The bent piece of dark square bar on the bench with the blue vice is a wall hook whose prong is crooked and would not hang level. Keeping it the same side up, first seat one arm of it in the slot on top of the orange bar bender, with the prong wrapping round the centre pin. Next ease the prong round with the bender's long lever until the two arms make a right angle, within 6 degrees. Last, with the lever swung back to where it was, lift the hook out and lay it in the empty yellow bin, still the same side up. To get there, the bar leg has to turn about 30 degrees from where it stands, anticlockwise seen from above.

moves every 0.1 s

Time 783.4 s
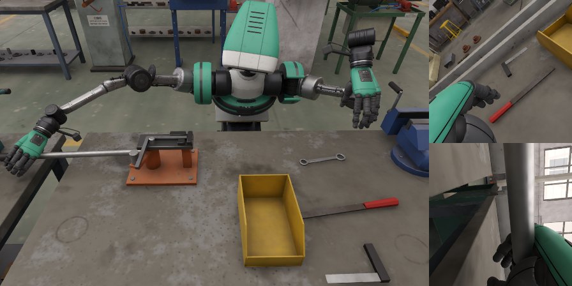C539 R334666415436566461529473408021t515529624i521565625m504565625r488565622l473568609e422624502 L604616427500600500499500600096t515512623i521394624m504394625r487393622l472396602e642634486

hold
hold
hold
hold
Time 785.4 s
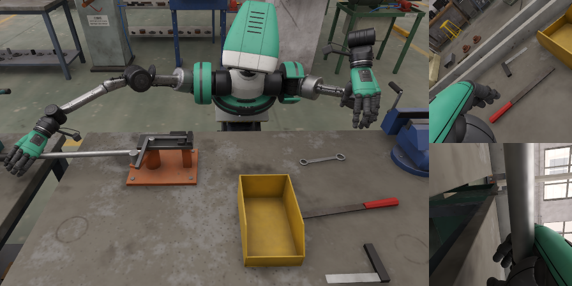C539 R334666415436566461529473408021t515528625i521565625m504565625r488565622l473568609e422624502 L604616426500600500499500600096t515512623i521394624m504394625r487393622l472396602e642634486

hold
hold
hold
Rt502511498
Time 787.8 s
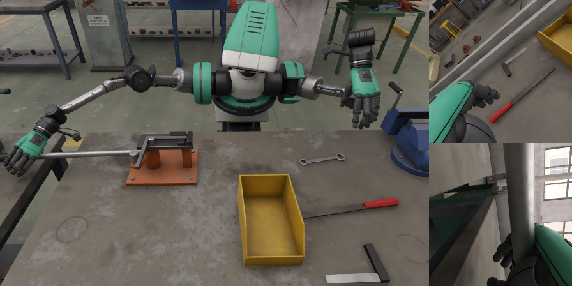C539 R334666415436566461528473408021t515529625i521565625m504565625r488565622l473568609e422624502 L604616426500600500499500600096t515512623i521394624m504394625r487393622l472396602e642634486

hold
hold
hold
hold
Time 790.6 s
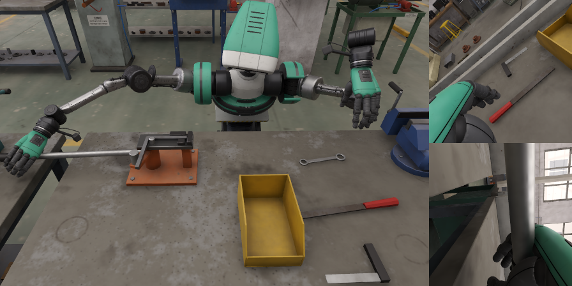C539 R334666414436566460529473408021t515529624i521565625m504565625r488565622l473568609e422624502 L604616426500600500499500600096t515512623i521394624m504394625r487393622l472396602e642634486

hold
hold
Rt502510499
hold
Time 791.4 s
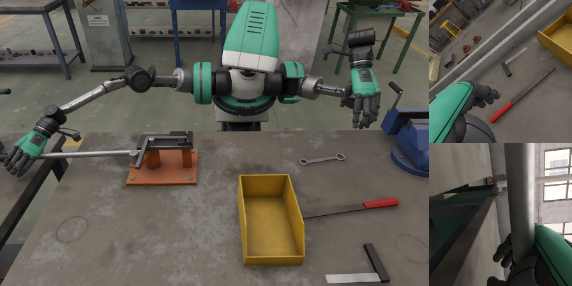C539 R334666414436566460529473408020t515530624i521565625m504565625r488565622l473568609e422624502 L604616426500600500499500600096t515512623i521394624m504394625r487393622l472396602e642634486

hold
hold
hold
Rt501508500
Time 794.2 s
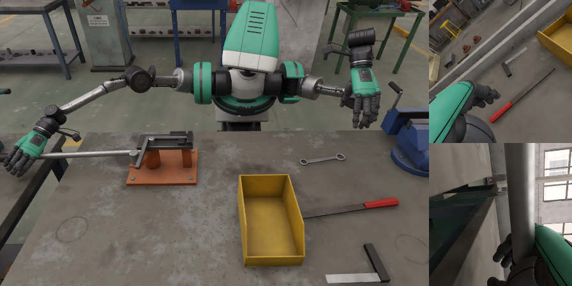C539 R334666414436566460530473408021t515529624i521565625m504565625r488565622l473568609e422624502 L604616426500600500499500600096t515512623i521394624m504394625r487393622l472396602e642634486

hold
R509499482
hold
hold
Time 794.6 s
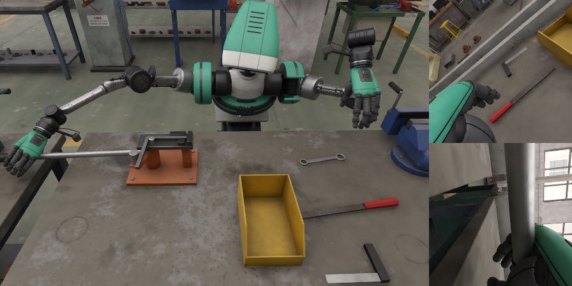C539 R334666414436566460530473408021t515529624i521565625m504565625r488565622l473568609e422624502 L604616427500600500499500600096t515512623i521394624m504394625r487393622l472396602e642634486

hold
hold
hold
hold
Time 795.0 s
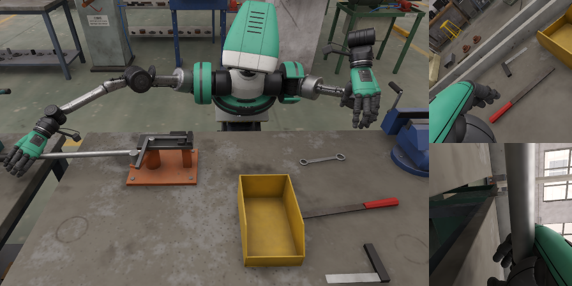C539 R334666414436566460530473408021t515529624i521565625m504565625r488565622l473568609e422624502 L604616427500600500499500600096t515512623i521394624m504394625r487393622l472396602e642634486

Rt502509499
hold
hold
hold
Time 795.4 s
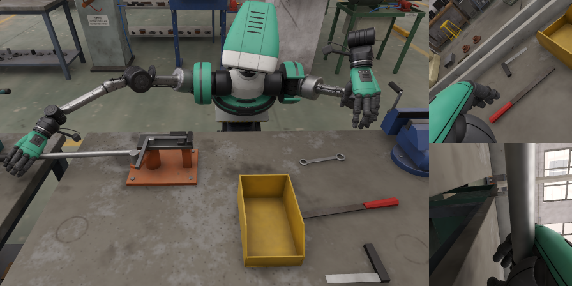C539 R334666414436566460530473408021t515529624i521565625m504565625r488565622l473568609e422624502 L604616427500600500499500600096t515512623i521394624m504394625r487393622l472396602e642634486

hold
hold
Rt502510499
hold
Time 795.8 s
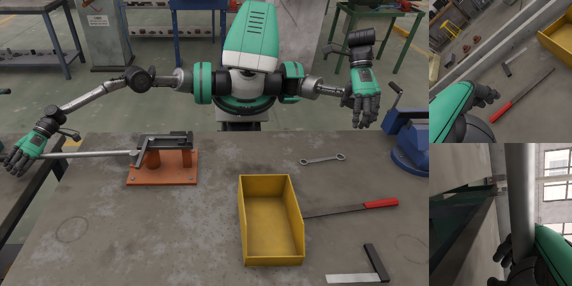C539 R334666414436566460530473408021t515529624i521565625m504565625r488565622l473568609e422624502 L604616426500600500499500600096t515512623i521394624m504394625r487393622l472396602e642634486

hold
hold
hold
hold
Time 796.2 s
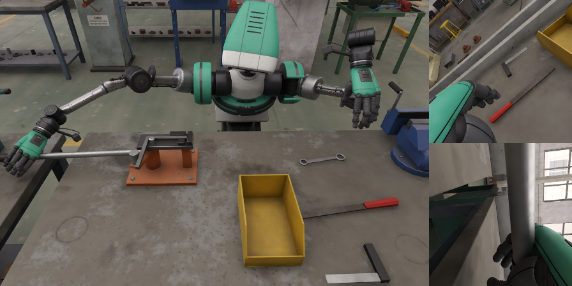C539 R334666414436566460530473408021t515528625i521565625m504565625r488565622l473568609e422624502 L604616426500600500499500600096t515512623i521394624m504394625r487393622l472396602e642634486

hold
hold
hold
hold
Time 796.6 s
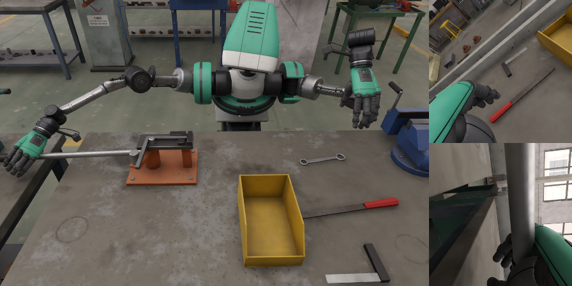C539 R334666414436566460530473408021t515528625i521565625m504565625r488565622l473568609e422624502 L604616426500600500499500600096t515512623i521394624m504394625r487393622l472396602e642634486

hold
hold
hold
hold
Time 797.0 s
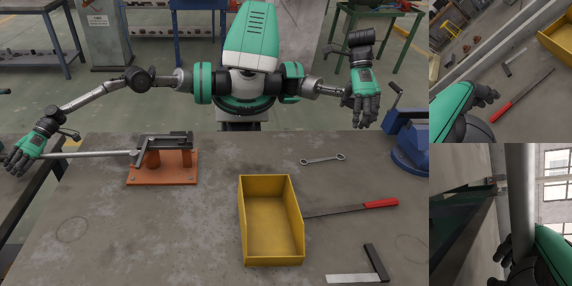C539 R334666414436566460529473408021t515529625i521565625m504565625r488565622l473568609e422624502 L604616426500600500499500600096t515512623i521394624m504394625r487393622l472396602e642634486

hold
hold
hold
hold
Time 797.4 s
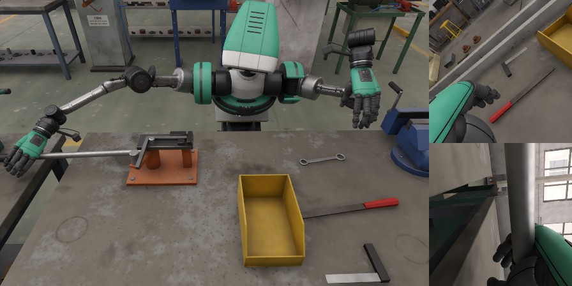C539 R334666414436566460529473408021t515529625i521565625m504565625r488565622l473568609e422624502 L604616426500600500499500600096t515512623i521394624m504394625r487393622l472396602e642634486

hold
hold
hold
R509499482
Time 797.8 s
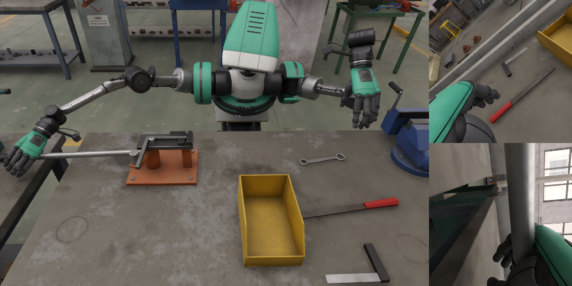C539 R334666414436566460529473408021t515529625i521565625m504565625r488565622l473568609e422624502 L604616426500600500499500600096t515512623i521394624m504394625r487393622l472396602e642634486

hold
hold
Rt501511498
hold
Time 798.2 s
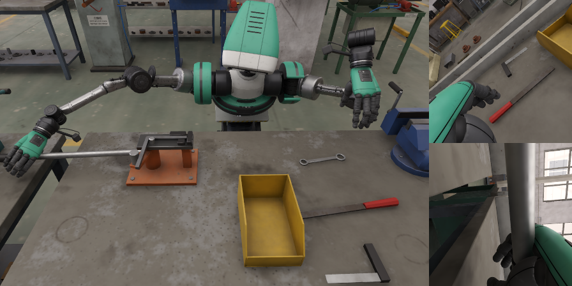C539 R334666414436565460530473408021t515529624i521565625m504565625r488565622l473568609e422624502 L604616427500600500499500600096t515512623i521394624m504394625r487393622l472396602e642634486

hold
hold
Rt502509499
hold
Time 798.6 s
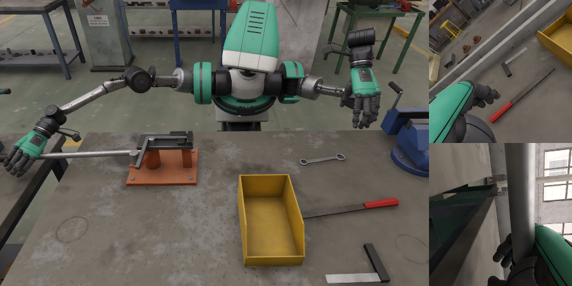C539 R334666414436565460530473408020t515530624i521565625m504565625r488565622l473568609e422624502 L604616427500600500499500600096t515512623i521394624m504394625r487393622l472396602e642634486

Rt502508499
R509499482505505501500
hold
hold
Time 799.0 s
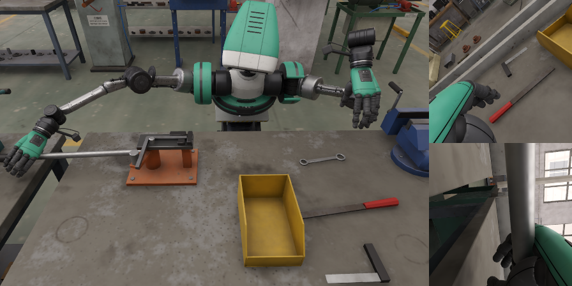C539 R334666414436566460530474408020t515529624i521565625m504565625r488565622l473568609e422625501 L604616427500600500499500600096t515512623i521394624m504394625r487393622l472396602e642634486

Rt501508499
hold
hold
hold
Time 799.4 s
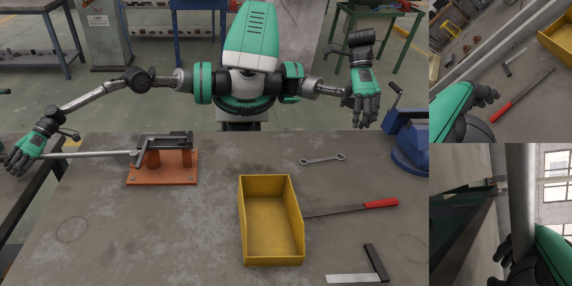C539 R334666414436565460530473408021t515529624i521565625m504565625r488565622l473568609e422625501 L604616427500600500499500600096t515512623i521394624m504394625r487393622l472396602e642634486

hold
hold
Rt501509499
hold
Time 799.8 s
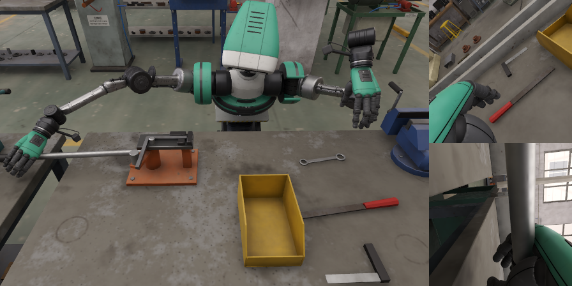C539 R334666414436565460530473408021t515529624i521565625m504565625r488565622l473568609e422625501 L604616427500600500499500600096t515512623i521394624m504394625r487393622l472396602e642634486

hold
hold
hold
Rt501510499
